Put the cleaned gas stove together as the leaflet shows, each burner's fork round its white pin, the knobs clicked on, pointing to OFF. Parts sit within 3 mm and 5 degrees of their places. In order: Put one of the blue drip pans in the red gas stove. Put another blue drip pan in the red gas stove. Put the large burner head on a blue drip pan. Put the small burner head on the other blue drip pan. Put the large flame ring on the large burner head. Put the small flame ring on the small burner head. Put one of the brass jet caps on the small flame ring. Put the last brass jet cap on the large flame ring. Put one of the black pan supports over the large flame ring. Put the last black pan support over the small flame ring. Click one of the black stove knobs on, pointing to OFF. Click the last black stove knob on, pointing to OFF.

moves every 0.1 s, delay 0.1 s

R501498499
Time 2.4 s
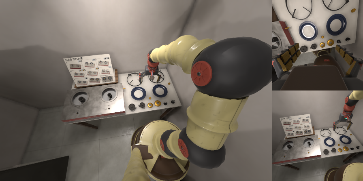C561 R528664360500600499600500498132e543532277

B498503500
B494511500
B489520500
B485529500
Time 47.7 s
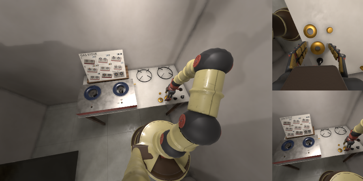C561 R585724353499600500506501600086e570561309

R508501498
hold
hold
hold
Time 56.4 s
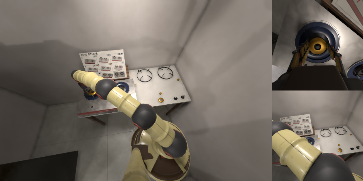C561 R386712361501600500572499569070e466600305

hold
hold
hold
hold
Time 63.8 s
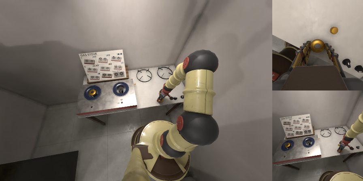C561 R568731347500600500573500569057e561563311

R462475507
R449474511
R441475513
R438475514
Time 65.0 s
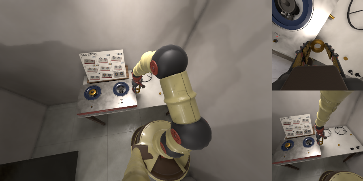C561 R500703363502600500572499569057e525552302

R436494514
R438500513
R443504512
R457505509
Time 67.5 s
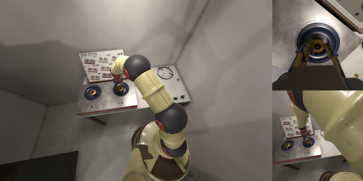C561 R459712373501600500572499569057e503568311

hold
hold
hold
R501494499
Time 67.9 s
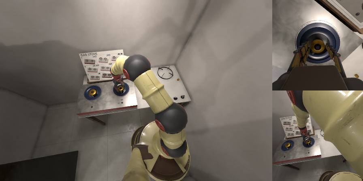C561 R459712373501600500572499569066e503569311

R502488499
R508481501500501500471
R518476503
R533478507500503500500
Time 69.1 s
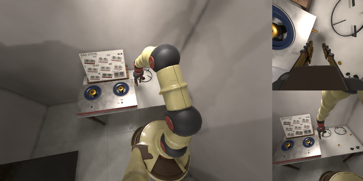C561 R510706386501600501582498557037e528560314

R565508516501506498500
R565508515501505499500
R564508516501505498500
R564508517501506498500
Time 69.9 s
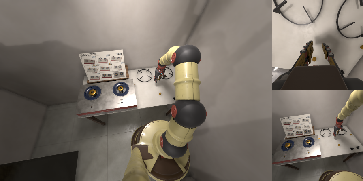C562 R565714401504600501590496543037e554569325

R564508516501506498500
R564508516501505498500
R564508516501505498500
R564508516501506498500
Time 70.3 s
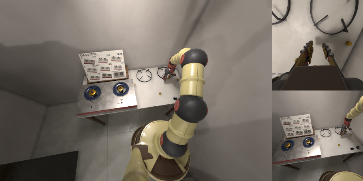C562 R592718408505600501593495535037e568577330

R564508516501506498500
R562508516501505498500
R559508515501505498500
R549506513501504498500
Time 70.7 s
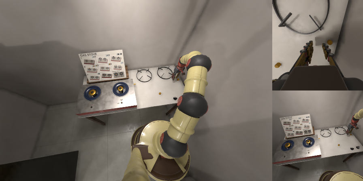C562 R619722415506600501596494527037e582589334

R534503509501503499500
R518500505501502499500
R506499502
hold
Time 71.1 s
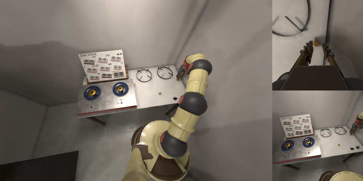C562 R632724418507600501597493523037e590598336

hold
R499498499
hold
hold
hold
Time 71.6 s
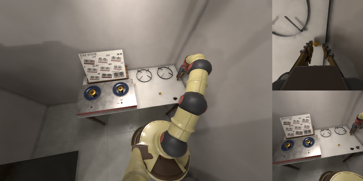C562 R633724418507600501597493523037e590598336

R498498499
hold
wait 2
R498503498
R498508497500500501500
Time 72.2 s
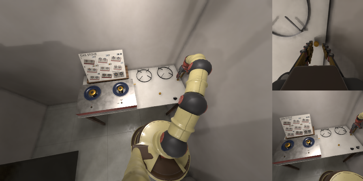C562 R632724419508600501597492523037e590598336

R498513497
R498515497500500501463
R498512497
R499506499
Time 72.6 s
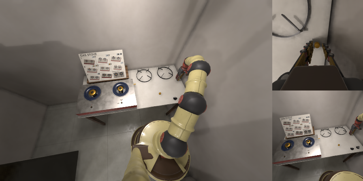C562 R632730418506600501597494523037e591602337

hold
hold
hold
hold
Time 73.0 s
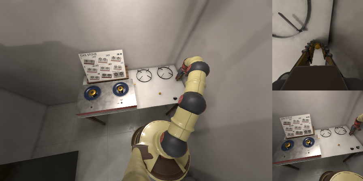C562 R632732418506600501597494523025e591603338

R499499499
hold
hold
R497493498
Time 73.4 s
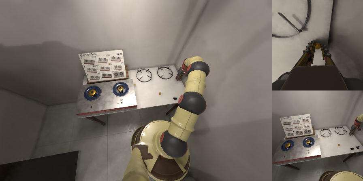C562 R632732418506600501597494523024e591603338

R492488497
R479482494
R465480490
R452481487
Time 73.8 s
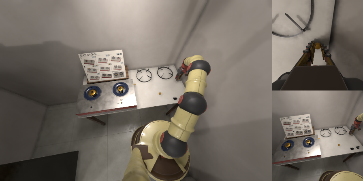C562 R627729416506600501597494523024e588598336

R442485484
R438487483
R438488484499500501500
R438488484
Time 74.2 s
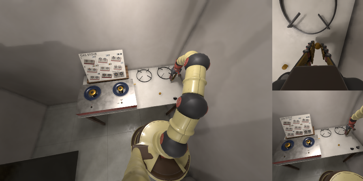C562 R605722410507600502597493523024e576584333

R437488483
R437487483
R437488483
R438488483
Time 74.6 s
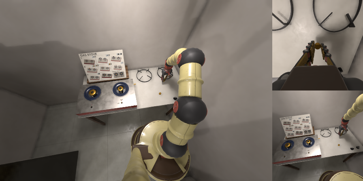C562 R578718403507600501597493523023e562574328

R438488483
R438487484
R438488484
R438488483
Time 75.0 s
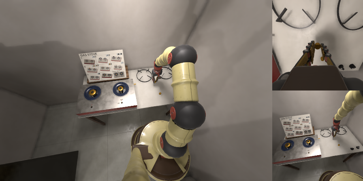C561 R551713396507600501597493523023e548567323

R438488483
R438487484
R439488484
R439488484
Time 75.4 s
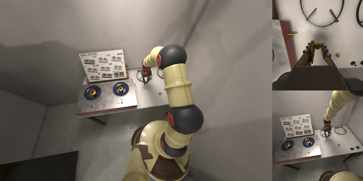C561 R524708389507600501597493523023e534563318

R438488483
R438488483
R438488484
R438490484500500502500
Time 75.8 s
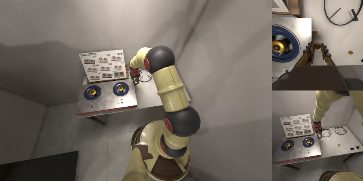C561 R498704382507600501597493523023e522560312

R439492484
R441496484
R446499486
R459502489
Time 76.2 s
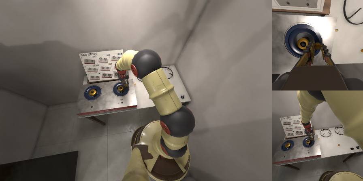C561 R472701376507600501597493523023e509562308

R474502493
R488500497
hold
hold
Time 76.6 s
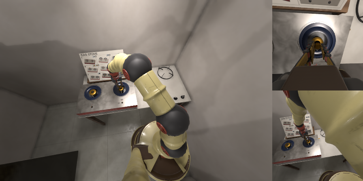C561 R459703372506600501597494523023e503564308

hold
hold
hold
R502498499
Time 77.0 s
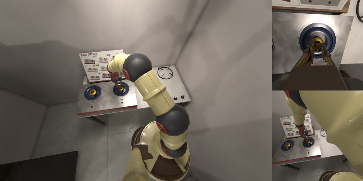C561 R459703372506600501597494523023e503565308

hold
hold
hold
R501499499
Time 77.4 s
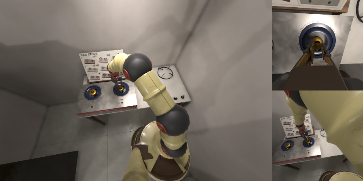C561 R459703372506600501597494523023e503564308

R501500499
R502503499
R502505499
R501507499
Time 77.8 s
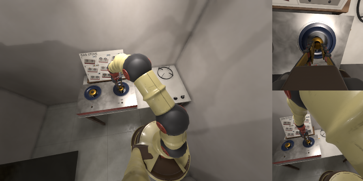C561 R459704372506600501597494523023e503565308

R501507499
R501506499
R501503499
R501500499
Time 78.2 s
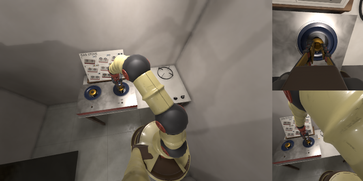C561 R460708372506600501597494523023e502567309

hold
hold
hold
R501498499500500500510
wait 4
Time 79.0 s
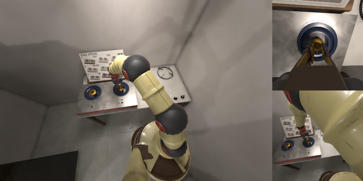C561 R460708373506600501597494523024e502567309

hold
hold
hold
R501497499
R502492499
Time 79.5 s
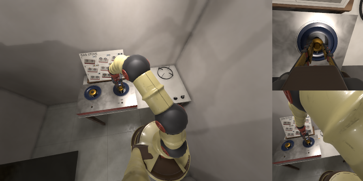C561 R459708373506600501597494523034e502567309

R505485499501500501504
R517480498
R532479497
R548487497
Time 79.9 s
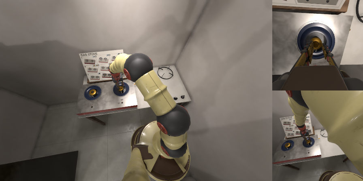C561 R463703372505600502597495523034e506563307

R560497497499500500500
R566506496499500501500
R567510497
R567513496
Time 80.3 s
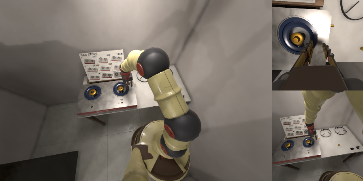C561 R486701372503600501597496524038e518557306

R566513496500500500500
R566515496
R567516496
R567517496500500500500
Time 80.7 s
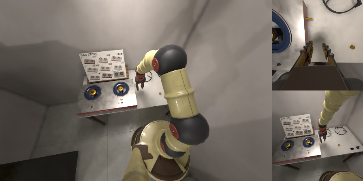C561 R514708370502600501597498524038e531556308

R566517497
R566517496
R566517496500500499500
R564516496500500500500
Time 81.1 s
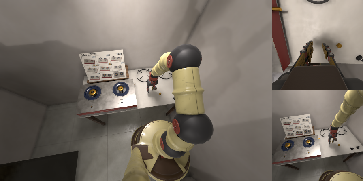C561 R543716369500600500597499524038e545559311

R559515497
R545511497500500499500
R529507498
R514503500
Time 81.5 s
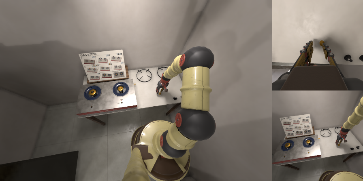C561 R566723367499600500597501523038e559563315

hold
hold
hold
R500498499
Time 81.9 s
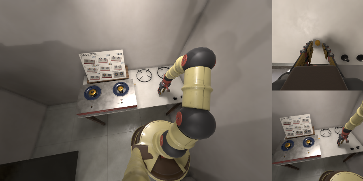C561 R570724368500600500597500524038e561564315

hold
R500501500
R500506501
R501511501
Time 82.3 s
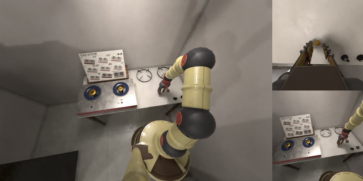C561 R570725368500600500597500524038e561564316

R501515500
R501513500500500500463
R500509499
R500504499
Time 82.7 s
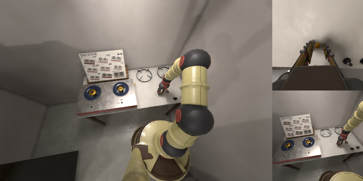C561 R570731368500600500597500524038e561569319

hold
hold
hold
hold
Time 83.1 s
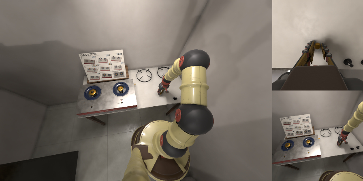C561 R570732368500600500597500524024e562570320

hold
hold
hold
R497493499
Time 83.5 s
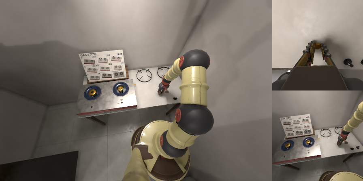C561 R570732368500600500597500524023e562570320

R491486499
R478479498
R463475498
R449475498
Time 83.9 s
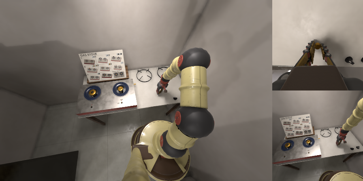C561 R563726368501600500597499523023e558566317

R440477497
R436478497
R436477497
R436477497
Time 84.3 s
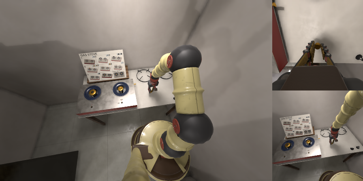C561 R538716367502600500597498524023e544559311

R437478497
R437478497
R436478497
R436480497
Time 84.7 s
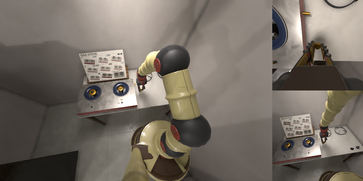C561 R510707366502600500597498524023e531555306

R436482497
R435485497
R434485497
R434487496
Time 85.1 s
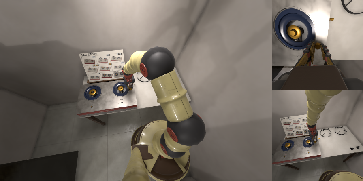C561 R482701365502600500597498524023e519554302

R434489497500500502500
R434494497
R434498497
R434501497
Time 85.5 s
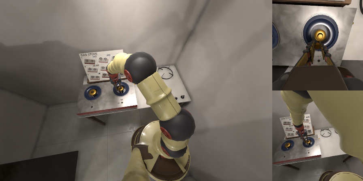C561 R454697364502600500597498524023e505558302

R433502497
R433502496
R434503496
R434503497
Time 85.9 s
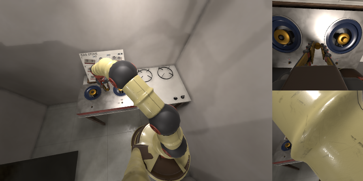C561 R425699362502600500597498524023e490568303

R435503497
R437504497
R443506497
R457505497
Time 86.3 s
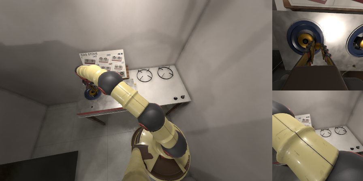C561 R397701362502600500597498524023e475584304

R473503498
R488500499
hold
hold
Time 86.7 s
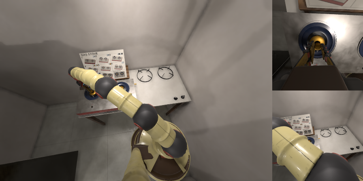C561 R387703361501600500597499524023e468595304

hold
hold
R500500499
R500502499
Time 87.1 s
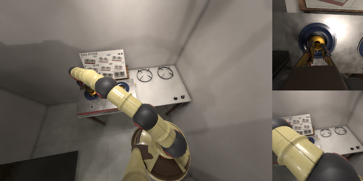C561 R387703361501600500597499524023e467595304

R501505499
R502507499
R502508499
R502506498
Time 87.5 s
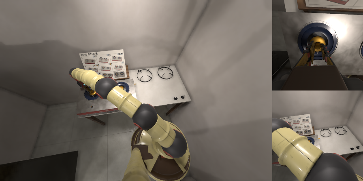C561 R387707361501600500597499524023e467597304

R501502498
R501499499
hold
hold
hold
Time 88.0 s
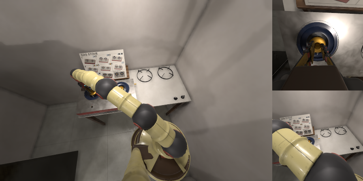C561 R387709361501600500597499524023e466598305

hold
hold
R502497498
hold
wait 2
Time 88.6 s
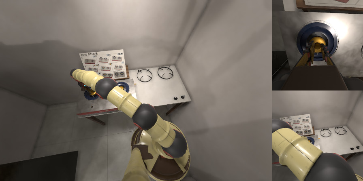C561 R387708361501600500597499524023e467598304

R502498499500500500510
hold
hold
hold
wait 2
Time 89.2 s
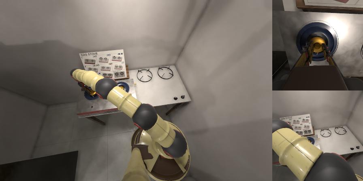C561 R387708361501600500597499524034e467598305

R501497498
R502491499
R504485500500500500484
R515479504500499500500
R528478509500497500500
